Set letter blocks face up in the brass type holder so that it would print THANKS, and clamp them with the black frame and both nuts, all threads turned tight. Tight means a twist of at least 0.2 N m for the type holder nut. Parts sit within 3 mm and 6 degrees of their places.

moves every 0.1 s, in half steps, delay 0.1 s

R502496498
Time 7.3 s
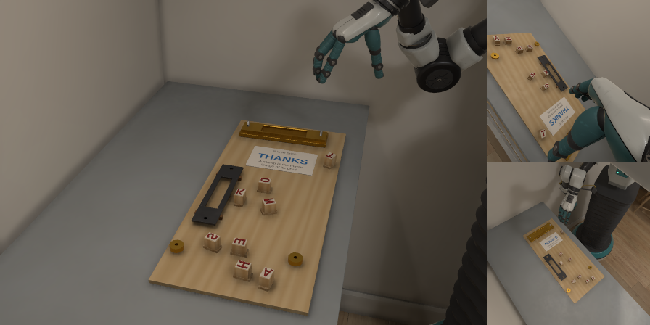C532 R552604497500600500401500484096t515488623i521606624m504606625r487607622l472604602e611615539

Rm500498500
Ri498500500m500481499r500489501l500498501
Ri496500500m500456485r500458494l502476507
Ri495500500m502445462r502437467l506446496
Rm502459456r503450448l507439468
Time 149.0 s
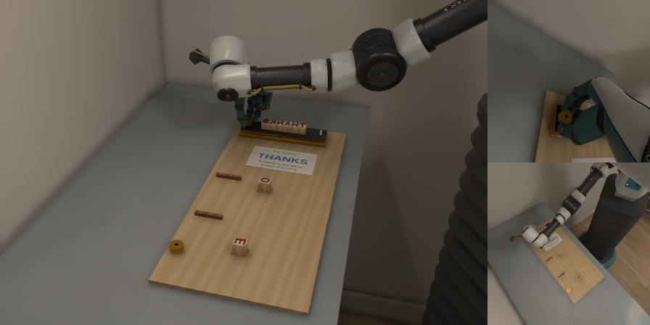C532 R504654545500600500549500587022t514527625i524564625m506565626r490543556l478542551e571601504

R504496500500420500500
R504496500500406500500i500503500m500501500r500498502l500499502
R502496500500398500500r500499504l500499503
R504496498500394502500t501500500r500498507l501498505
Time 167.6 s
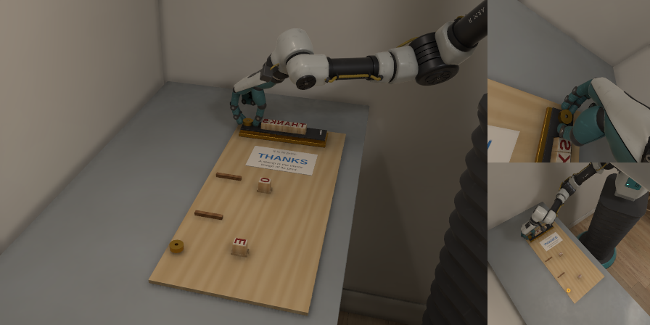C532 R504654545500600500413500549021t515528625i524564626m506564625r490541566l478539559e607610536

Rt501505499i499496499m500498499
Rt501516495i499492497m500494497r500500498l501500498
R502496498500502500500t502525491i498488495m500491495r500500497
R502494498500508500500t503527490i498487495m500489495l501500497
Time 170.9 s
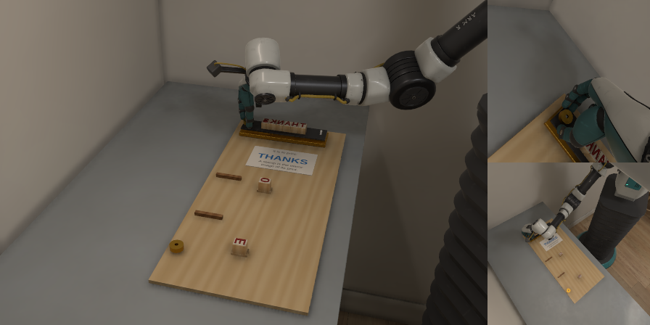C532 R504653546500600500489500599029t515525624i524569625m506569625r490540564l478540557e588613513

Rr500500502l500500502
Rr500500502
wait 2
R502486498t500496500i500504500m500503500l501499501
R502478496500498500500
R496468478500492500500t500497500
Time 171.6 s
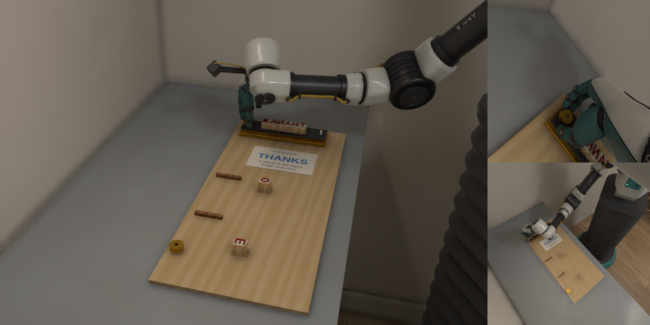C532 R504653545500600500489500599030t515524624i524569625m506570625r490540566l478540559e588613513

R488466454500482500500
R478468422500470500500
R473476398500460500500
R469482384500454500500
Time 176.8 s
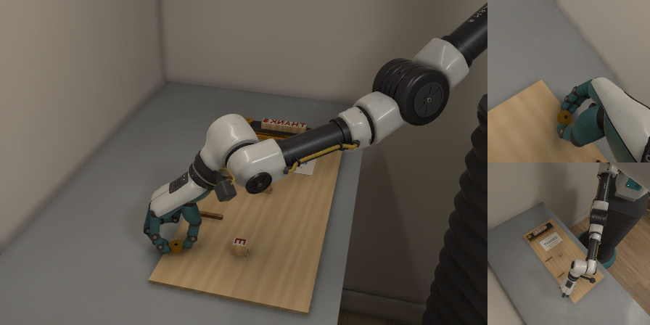C532 R470659436500600500400500492023t515527624i524564625m506566626r490540566l479539560e570594458

R506486508t501507498i499496499m500497498
R510478518t502522492i498489496m499490495r500500498l500500498
R516472542t504532486i497483493m499485492r500500497l501500497
R524470564500498500500t503528489i497484494m499487494
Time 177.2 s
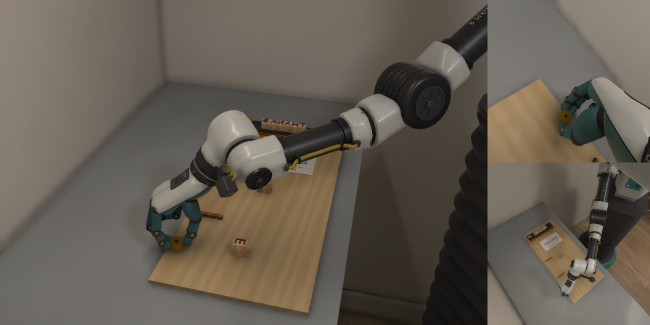C532 R471656438500600500400500492017t515531623i524563625m506562624r490540565l479539559e573599460

R532470582t503526490i497483494m500487495r500500497l501500497
R533470594t503525490i498484494m500488495r500500497
R535474596500500500500t503523491i498485495m500490496l500500498
R535476596t502520494i498489497m499492497r500500497l500500498
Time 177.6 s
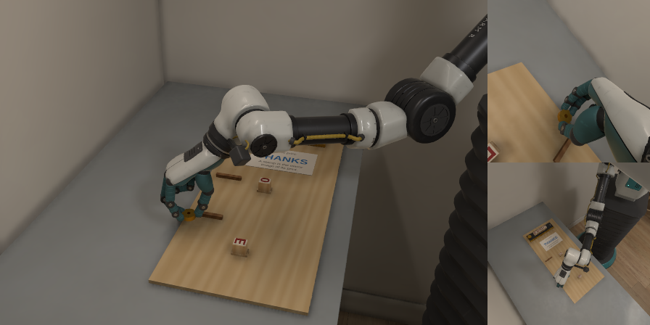C532 R477651455500600500400500491016t515531624i524563625m506561624r490540561l479539555e581610470

R535478598t502516495i498490497m500493498l500500498
R535478598t501514496i499491497m500494498r500501497l500501498
R535478600t501511497i499492498m500495498l500501498
R535480600t501509497i499494498m500496498
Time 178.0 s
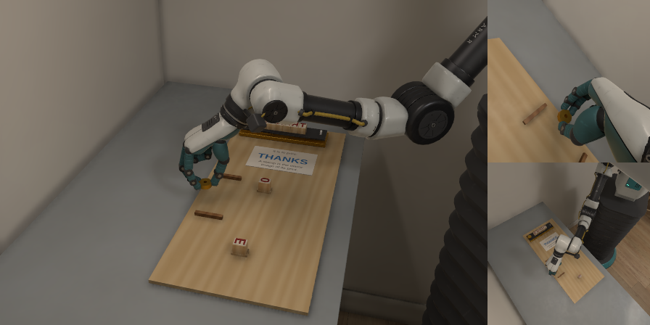C532 R484647475500600500400500491017t515530624i524563625m506562625r491540558l479540553e586617485

R535480600t501509498i499493498r499501499l500501499
R535482598
R535482600t501513497i498492498r499501499l500501499
R535482598t502514496m499495498r500501499l500501499
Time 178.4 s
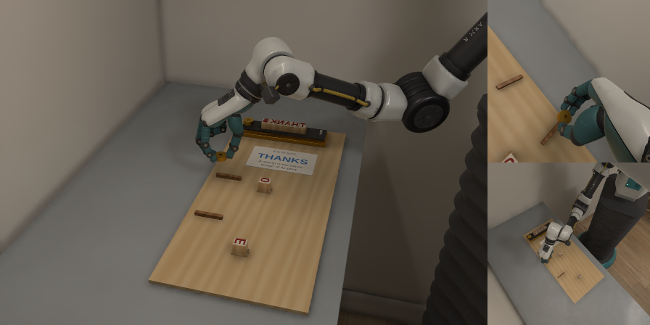C532 R491644496500600500400500491018t514529624i524562625m506561625r490541557l478541552e592618506

R535482600r500502499
R535482596t502512496m500496498
R530486578
R522488556t501511497m500496499
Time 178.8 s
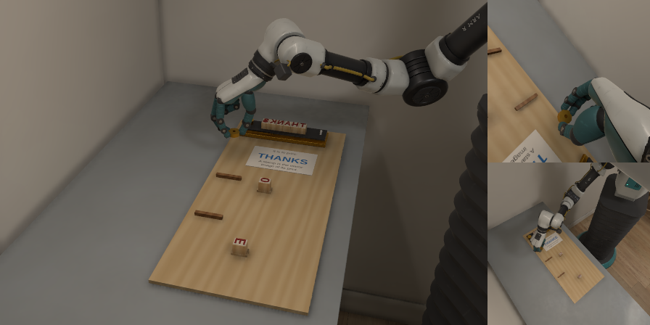C532 R497642515500600500400500491017t515530624i523563626m506561625r490543556l478542551e600612528

R512492530t501513497
Rt501515496i499490497m500494498
hold
Rt502513496i499491497m500495498
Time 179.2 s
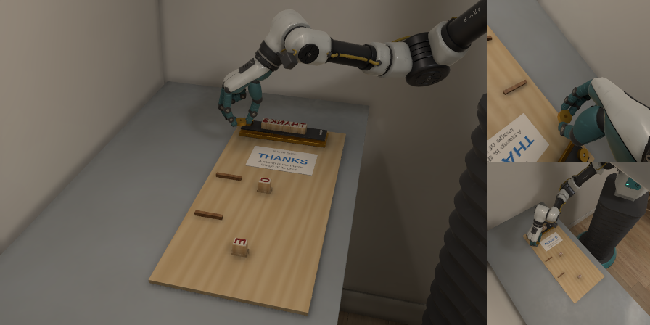C532 R499641521500600500400500491017t514530624i524563626m506562625r490543556l478542551e601610534

Rt502511497i499493497m500496498
Rt502510498i499493498
Rt501509498m500497499
R500496500t501512497m500496499
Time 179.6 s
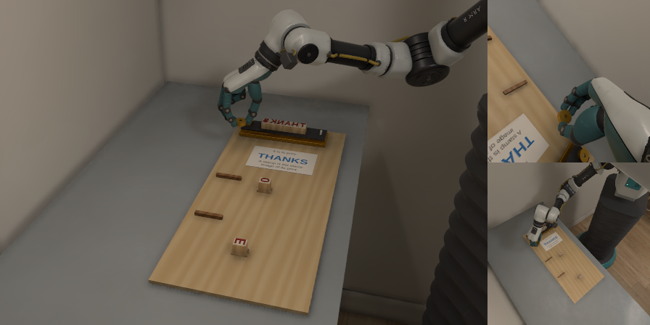C532 R499641521500600500400500491017t515529624i524562625m506562625r490543556l478542551e601610534

hold
Rt502511497
Rt502509498i498494498m499497499
Rt502508498i498495498
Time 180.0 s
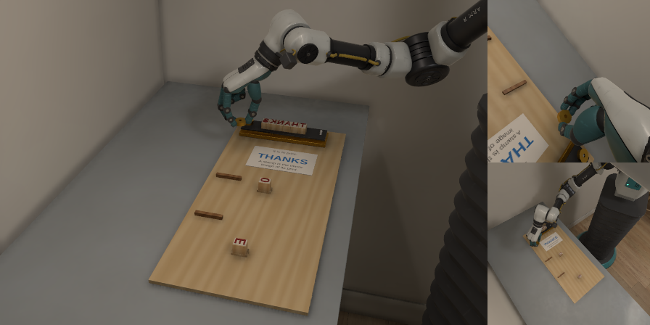C532 R499641521500600500400500491018t514529624i524562626m507562625r490543556l478542551e601610534

Rt501507498m500498499
B501503497
Rt501510498i499493498m500497499 B504510490
Rt501513496i499492497m500496498 B509520479
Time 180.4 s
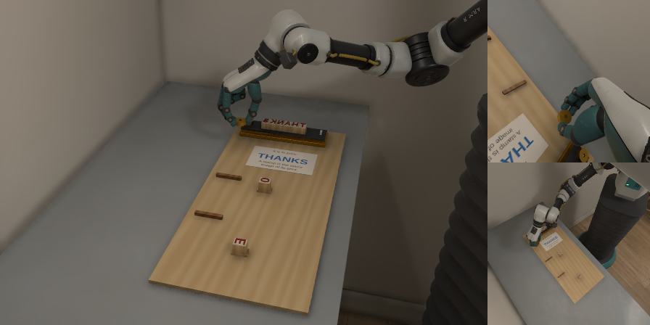C532 R500641522500600500400500492018t515529624i523563625m506562625r490543556l478542551e602610532

Rt502515496i499491497m500495498 B515531467
Ri499490497m500494498 B519540458
R498498492t502516495 B523548449
B526553443
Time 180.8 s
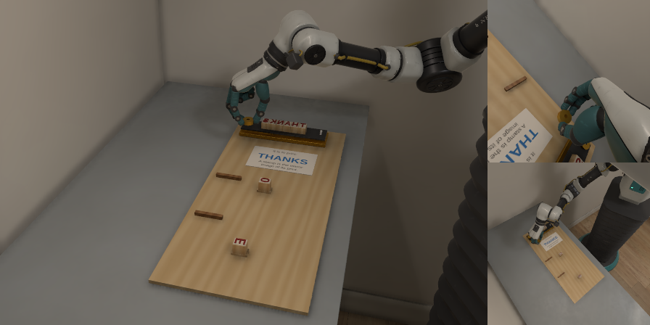C532 R505641521500600500400500501017t515530624i524562625m506561625r490543556l478542551e607610524

B529558438
Rt502513496 B530559437
Ri498491497m500495498 B531560435
R498498499t502512497 B529557438
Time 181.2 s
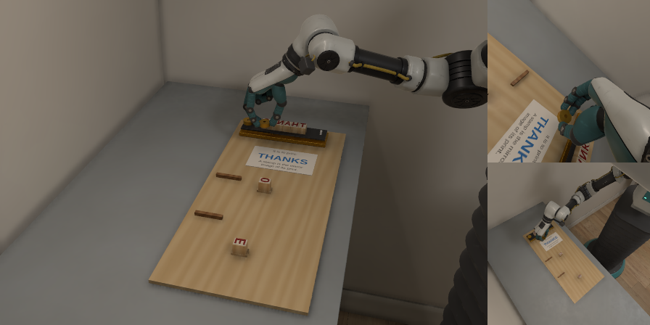C532 R515641519500600500402500521017t515530624i524562625m506561625r490543556l478542551e617610498

Rt502512497i498492498m500496499 B526553443
Rt502511497 B523546450
B520541456
Rt501511497 B515531467
